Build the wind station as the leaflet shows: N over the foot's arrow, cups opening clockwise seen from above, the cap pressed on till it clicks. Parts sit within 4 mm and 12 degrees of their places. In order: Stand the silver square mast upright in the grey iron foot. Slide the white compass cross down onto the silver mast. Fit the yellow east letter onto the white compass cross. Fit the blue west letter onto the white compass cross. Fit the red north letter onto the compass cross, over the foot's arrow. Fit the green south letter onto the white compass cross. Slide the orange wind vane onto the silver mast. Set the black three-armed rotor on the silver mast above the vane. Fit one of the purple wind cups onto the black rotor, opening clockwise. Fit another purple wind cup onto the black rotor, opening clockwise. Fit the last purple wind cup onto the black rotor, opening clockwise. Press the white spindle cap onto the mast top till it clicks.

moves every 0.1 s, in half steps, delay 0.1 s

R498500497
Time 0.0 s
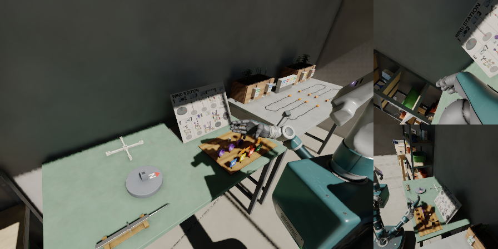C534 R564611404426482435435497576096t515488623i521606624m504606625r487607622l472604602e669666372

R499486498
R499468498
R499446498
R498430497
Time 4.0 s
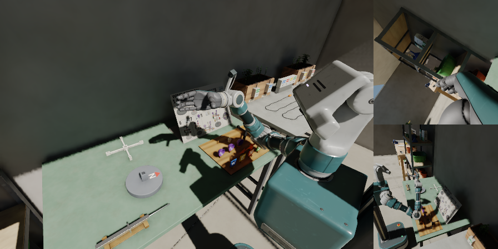C534 R505566376471482406405497530096t515488623i521606624m504606625r487607622l472604602e599640425

B510512583
B510511581
B510511578
B509510573
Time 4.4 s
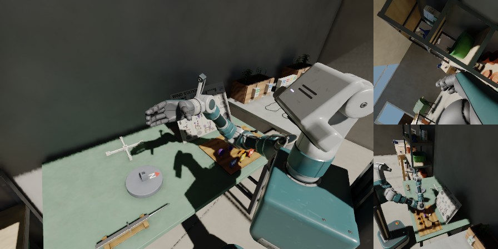C534 R484566351497482402400497504096t515488623i521606624m504606625r487607622l472604602e557640423

B509510568
B508508562
B507507556
B506506548
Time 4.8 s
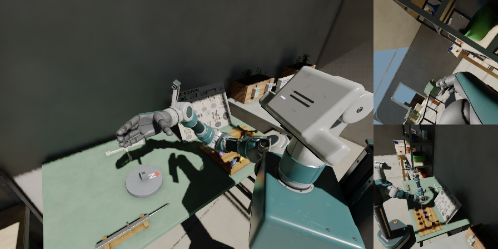C534 R474566333513482403401497487096t515488623i521606624m504606625r487607622l472604602e537640418

B505506539
B504505530
B503503522
B502501513
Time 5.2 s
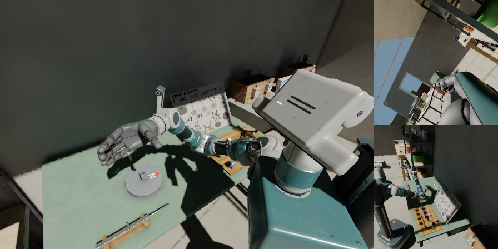C534 R469566321524482405403497476096t515488623i521606624m504606625r487607622l472604602e521640411

hold
hold
hold
hold
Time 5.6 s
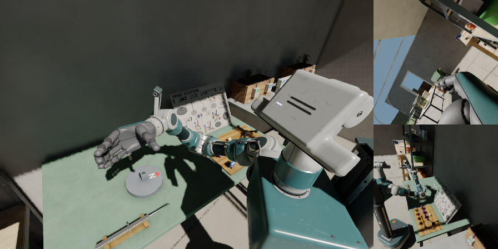C534 R469566320525482405403497475096t515488623i521606624m504606625r487607622l472604602e518640409

hold
Ri499500500m500496500
Ri497500500m500476497r500484501l500495502
Ri496500500m501449480r500456492l502471507
Ri495500500m502444456r502437465l506442492
Rm502464456r503451448l507441464
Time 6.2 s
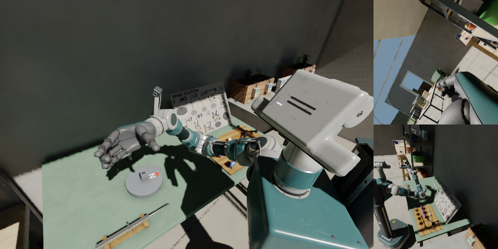C534 R469566319525482405403497475084t515488623i518605624m505568615r487576619l473587608e518640409

Rm501487472r502477456l505465455
Rm501497491r501496479l501492465
Rm500499495r500500495l500500488
Rr500500498l501500498
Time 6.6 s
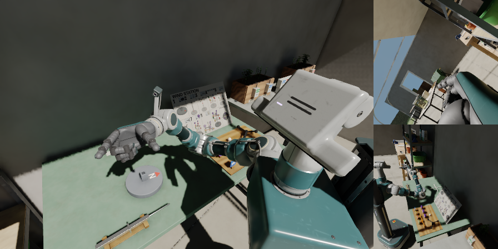C534 R469566319525482405403497475072t515488623i515605624m506544578r490539570l478538565e518640409

Rr500501496l501500497
Rl501500498
Rr500500498l500500498
Rl500500499
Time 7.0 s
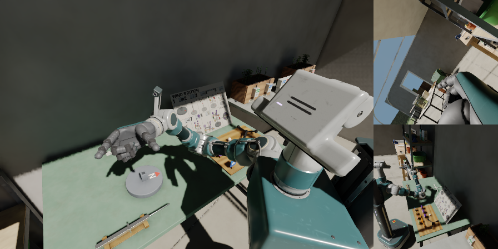C534 R469566319525482405403497475072t515488623i515605624m506544575r490540566l479539560e518640409

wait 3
R499500498505496501500t500502501i500494502
R495504499509492504500t500507502i500487502
R490514499512488505500t500512501i500484501
R487526498517486506500t500513501i500488500
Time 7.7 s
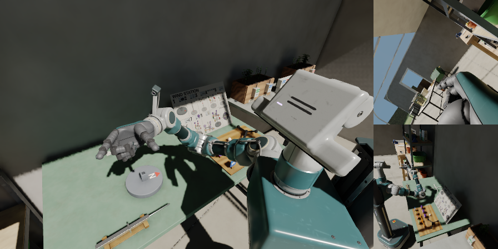C534 R468566320528485405404497472067t515490624i515600625m506544575r490540566l479539560e517639409

R487534498521482508500t500510500i500491500
R487538498525478511500i500489500
R488540500526476513500t500503498i500488500
R488538500527474514500t500508499i500489499
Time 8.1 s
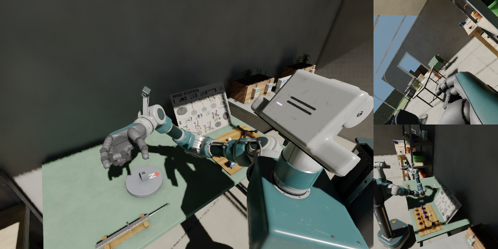C534 R465575320542503409409496458044t515504625i515582626m506543575r490540566l479539560e511638405

R487538498528474516500t500511500i500489500
R486538496526474517500t500512500i500495500
R489536497524474518500t500511500i500496500
R491534496525474520500t500510500i500497500
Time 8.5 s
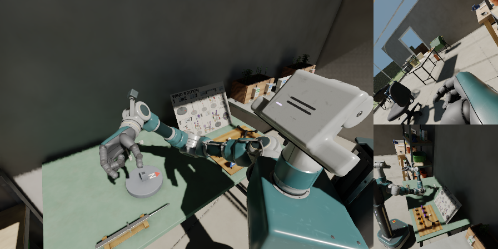C534 R463583321555523420418496443029t515514624i515571626m506543574r490540566l479539560e506634402

R491534496525474523500t500501500i500496500r500501500
R491534496525474523500t501511498i502485497m500500498r500501498l500501498
R491534496522474522500t500503500i500499500m500501500r500501500l500501500
R493532495520476523500t500508499i500495499m500500499r500500499
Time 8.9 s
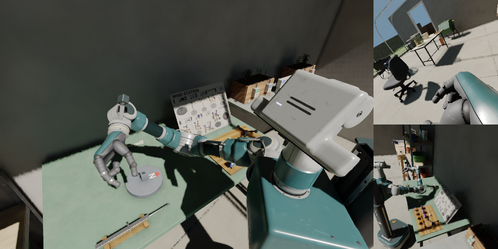C534 R461592321564545437431496427018t515522624i516566625m506543574r490540566l479539559e500628398

R494532494520476526500t499499501i498507501m500500501r500500501l500499501
R494530494518474527500
R494532494518474527500
R495532496516474528500
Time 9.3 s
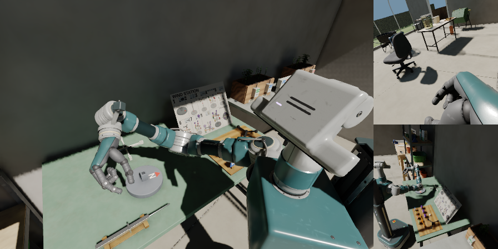C534 R459600321563566459449496414015t515526624i515567625m506544574r490540566l478539560e494623392

R495532496514474529500
R495530496512474528500e491478496
R495532496512474528500e497474506
R496532498511476531500e498482504
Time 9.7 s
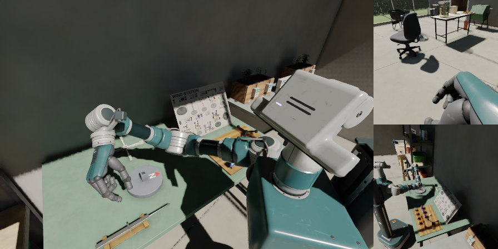C534 R457607321556579475465496407015t515525625i515567625m506544574r490540566l478539560e492620390

R498532497509476532500
R498534497506474531500e499494503
R498534497505474529500e504490511
R497534499504474530500e503494510
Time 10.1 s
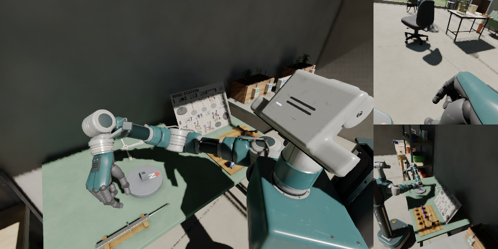C534 R455616322537592491486496401015t515525625i515567625m506544574r490540566l478539560e492617392

R499534498502474531500
R499538498502474531500
R497536499500476532500
R497538499498476532500
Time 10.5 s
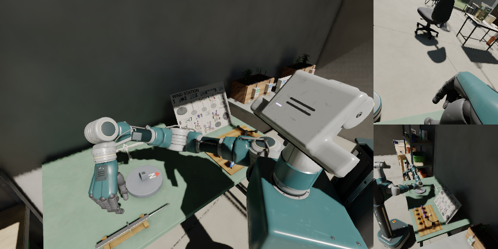C534 R454623322516599498506497400015t515525625i515567625m506544574r490540566l478539560e494619393

R498538501498474532500
R500540500497474530500
R497540499494474529500
R498542501492474530500
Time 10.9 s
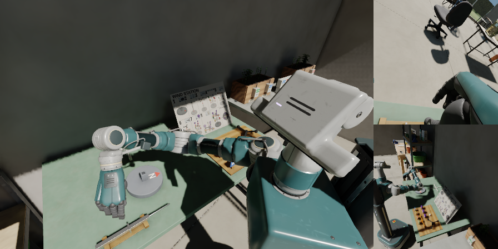C534 R452631323497600497522498402015t515525625i515567625m506544574r490540566l478539560e496624394

R497544502490474531500
R497546502489476529500
R497546502490478527500
R498544501491478524500
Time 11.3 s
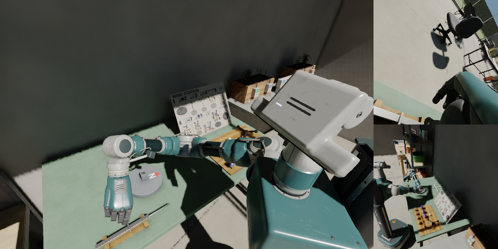C534 R451640323476596488540499408015t515525625i515567625m506544574r490540566l478539560e501631397

R498542501490480522500
R498538501489482518500
R498534501490484515500
R498532501494488513500
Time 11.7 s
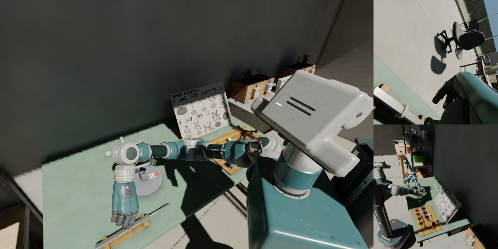C534 R449650323463589475554500416015t515525625i515567625m506544574r490540566l478539560e508640399

R500530500495494507500
R503528498498496504500
R503518498
hold
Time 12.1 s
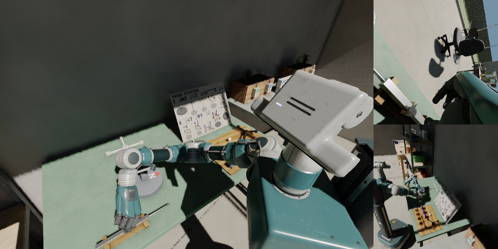C534 R449655324459587471558500419015t515525625i515567625m506544574r490540566l478539560e511643400

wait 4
R500498500
hold
hold
hold
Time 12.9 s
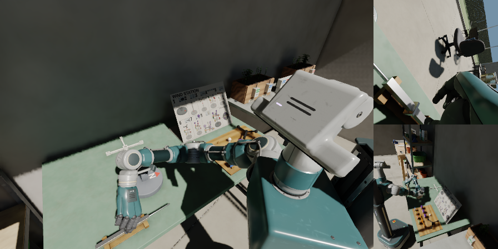C534 R449656324459587471558500419015t515525625i515567625m506544574r490540566l478539560e511643400

R498514504500502500500
R495528507501504502500
R497538506501504502500
R498538501
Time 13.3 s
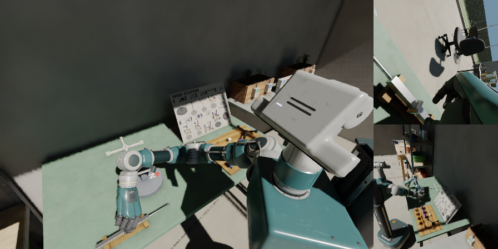C534 R448660325458586472557501418015t515525625i515567625m506544574r490540566l478539560e513645400

R499532498
R502524499
R502512499
hold
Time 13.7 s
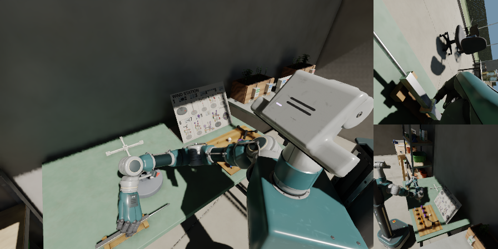C534 R448666325458586472557501418015t515525625i515568625m506544574r490540566l478539560e514647400

hold
Rt500504500i500498500
Rt500507500i500496500
hold
Rt500505500i500496500
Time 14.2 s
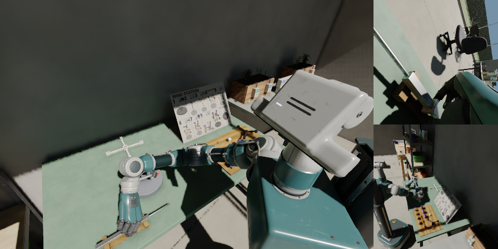C534 R448666325458586472557501417010t515530625i515565625m506543574r490540566l478539560e514647400

Rt500505500i500496500
Rt500505500i500496500
Rt500505500i500496500
Rt500501500i500499500
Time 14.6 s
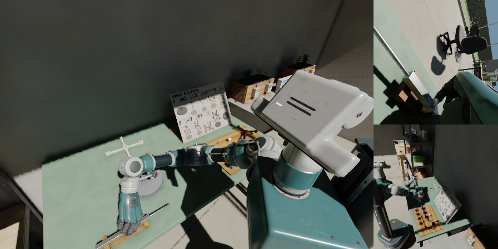C534 R448666325458586472557501417003t515535625i515562626m506543574r490540566l478539560e514647400

Rt501507497i501493497m500500499r500500499l501501499
Rt502514495i503486495m500500497r500500497l501500497
R501498497t502519492i503482493
R501490497t502518493m500500497r500500497l501500497
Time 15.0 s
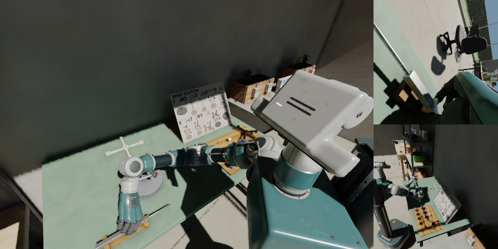C534 R448666325458586472557501418001t515536624i516560625m506544572r490540564l479539557e514647400

R502480499t501514495i502486495m500500497r500500497l501500497
R502464499t500508498i501491498m500500497
R502456499t500506498i501493498m500500497r500500497l500500498
R501454497t500508498i501492498m500500497r500500497l500500498
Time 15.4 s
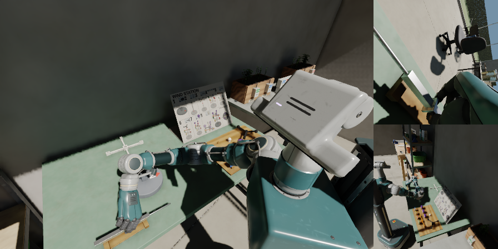C534 R448661325458586472556501417001t515536624i516560625m506544569r490540561l479539555e513646400

R501462497t501510497i502490497m500500497
R501476497t501513496i502489496m500500497r500501497l500501498
Rt501514495i502487495m500500497
Rt502516494i502485494m500500497
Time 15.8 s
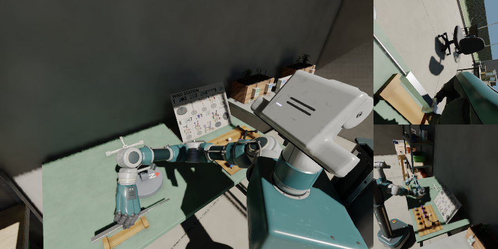C534 R448655325458586472557501418001t515536624i516560625m506544565r490541557l479540552e511643400

Rt502518494i503484494m500501498r499501499l500501499
R502496499500502500500
R502488499501504497500t502517494m500501499r499501499l500501499
R501478502503508494500r500502499
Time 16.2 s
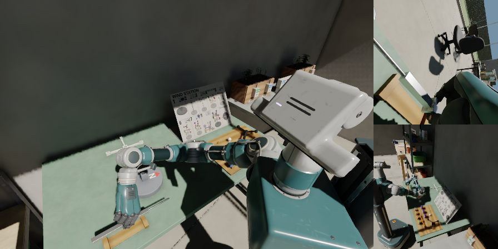C534 R448654325458586472556500417001t515537624i517560625m506545563r490542557l478541551e511643400

R501472506506512490500
R503470512508516486500
R502470520511522482500e488468512
R501470522511526480500
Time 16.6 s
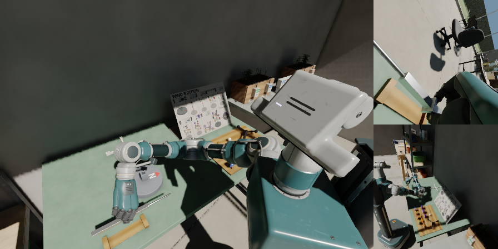C534 R448649328463591480548500412001t515537624i517560625m506545562r490543556l478541551e509639401

R501472525510526478500
R502474527509526476500
R500474528508528474500
R500476528508530474500
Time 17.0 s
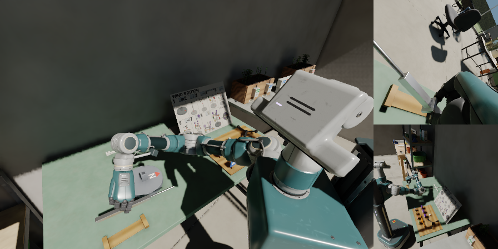C534 R448644334477597492530500404001t515537624i517560625m506545562r490543556l478541551e507633403

R500478528507530473500
R502480527505528474500
R499480526504528475500
R499482526501528474500t503517494l500501500
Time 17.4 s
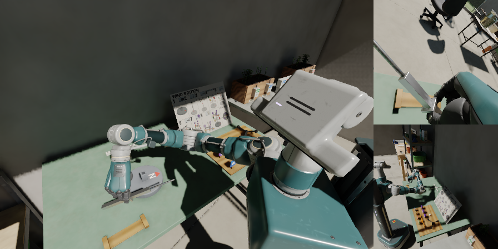C534 R449639341498600500506500400001t515537624i517560625m506545562r490543556l478541551e505627405

R500482528499528475500
R500482528499528475500
R500482528498528473500
R500484528496530473500
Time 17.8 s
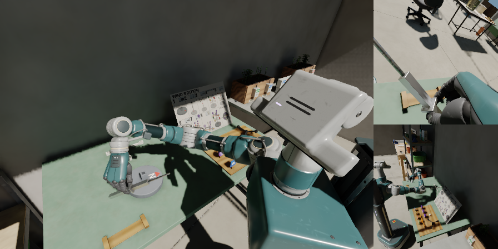C534 R449636347514599498488499401001t516537624i517560625m506545562r490543556l478542551e505625406

R501486530495530475500
R501486530493528476500
R501486530492528475500
R501486530490528476500
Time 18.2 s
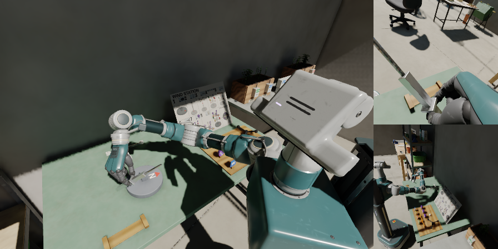C534 R450633354534593486465499407001t516537624i517560625m506545562r490543556l478542551e508624409

R502486531489528477500
R502488531489528477500
R504488530487528478500t504517494
R503488533485528479500
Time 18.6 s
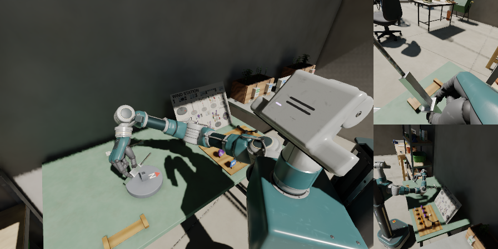C534 R450630360544586473448499414001t516537624i517560625m506545562r490543556l478542551e510624411

R503488533485528479500e529500522
R504490535483528480500
R505490536482530481500
R505490536482530481500
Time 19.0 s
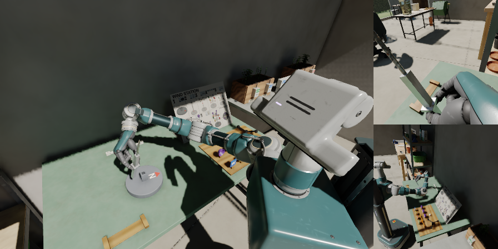C534 R451628367548574453431499427001t517536624i517560625m506545562r490543556l478542551e516625416

R505490536481528483500
R506492538482526485500
R507494535481524488500
R507496533481522488500
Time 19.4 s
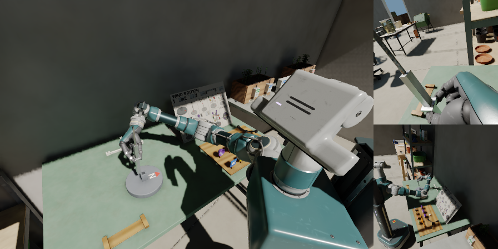C534 R451625374545560434418499443001t517536624i517560625m506545562r490543556l478542551e524627420

R506498531485520490500
R505502529486518492500
R505508525487516494500
R505514516490512494500
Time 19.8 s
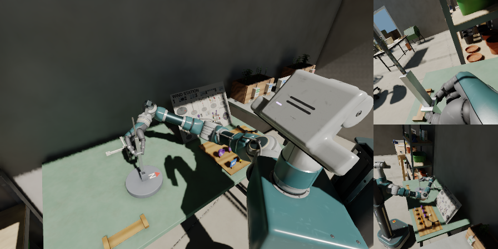C534 R452626381538547420410499457001t517536624i517560625m506545562r490543556l478542551e533630424

R504518507494508497500
R502518499
R502512496
hold
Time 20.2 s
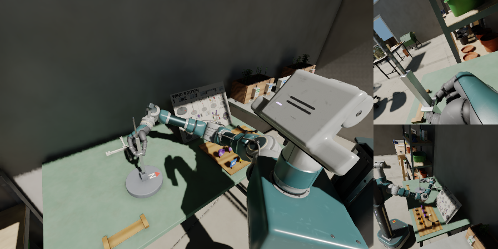C534 R452629383535544418408499460001t517536624i517560625m506545562r490543556l478542551e535632424

hold
R502498499
hold
R501502497501498502500
R498508497501496502500
R498510497
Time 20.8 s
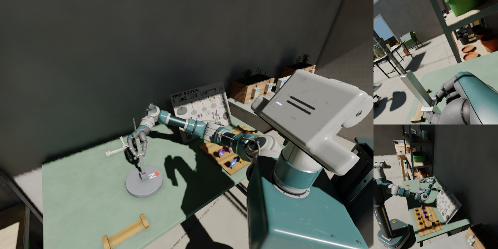C534 R452630383536545418409498459001t517536624i517560625m506545562r490543556l478542551e535632424

R501510497
R503510498
R503510498
R501514497
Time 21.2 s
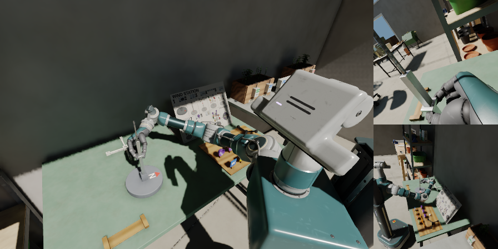C534 R452633383537545419409498458001t517536624i517560625m506545562r490543556l478542551e535633423

R501518497
R501524497
R503524498
R503524498
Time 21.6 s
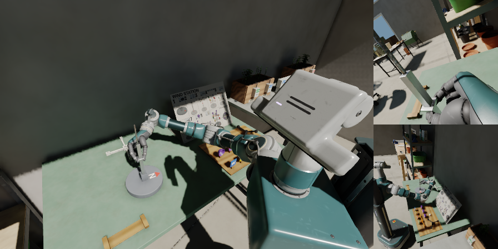C534 R452638382537545419409498458001t517536624i517560625m506545562r490543556l478542551e535635422

R502520499
R501516497
R501510497
R501506497
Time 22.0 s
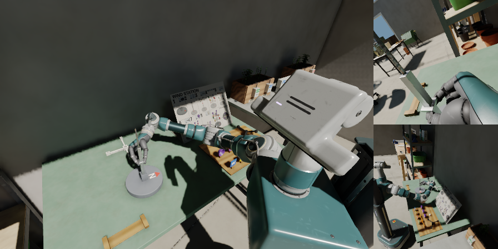C534 R452641383537545419409498458001t517536624i517560625m506545562r490543556l478542551e536636422

hold
R502500496
hold
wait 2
Rt501508497i500491497
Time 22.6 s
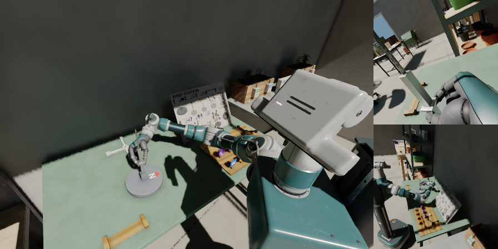C534 R452642382536545419409498458003t517535624i517561625m506545562r490543556l478542551e536637422

Rt499500500i500499500
Rt500499500i500501500
Rt500499500i500502500
Rt500498500i500502500
Rt500497500i500503500
Rt500492500i500506500m500499504r500498504l500498503
Rt499493500i499504500m500498507r500499503l500499503
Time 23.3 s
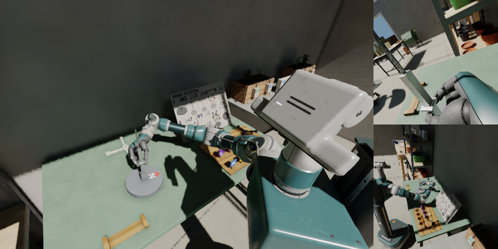C534 R452642382537545419409498458007t516533624i517564625m506545562r490543556l478542551e536637422

Rm500499508r500498507l501498506
Ri499500500m500499507r500500504l501499502
R499496505i499500500m500500505r500500504l501498504
R493492516m500500502r500500502l501499503
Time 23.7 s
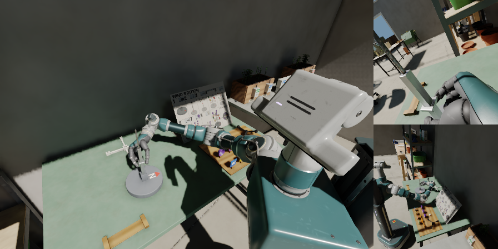C534 R452642383537545419409498458014t516527624i516567625m506543572r490541562l478539556e535637422

R487488529m500500502r500500502
R480486542503504501500r500500502
R475488552505510501500r500499501l500500501e481472504
R468492560509520504500r500499501
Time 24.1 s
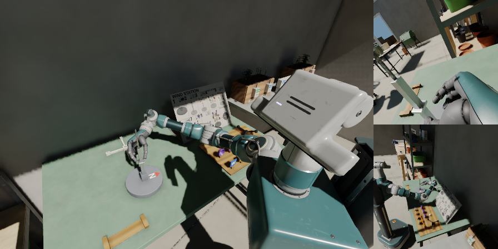C534 R448640390535546418408498460014t516526624i515567625m507543574r490541565l479539559e532635421

R466496564514526504500t499494500i499505500r500499501
R463502563516532504500t499489500i499511500
R464504561516534504500
R466508557518534503500t500493500i500507500
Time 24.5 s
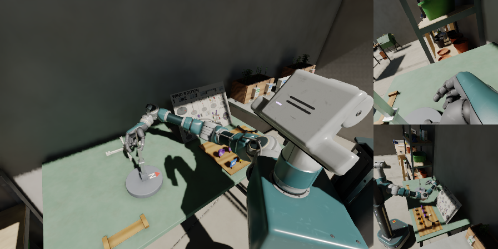C534 R439640405514555418402499482027t515518625i515576625m507543574r490540566l479539559e531629424

R467508554517534502500
R466510550516534500500
R466510550518534499500
R466512550518534499500
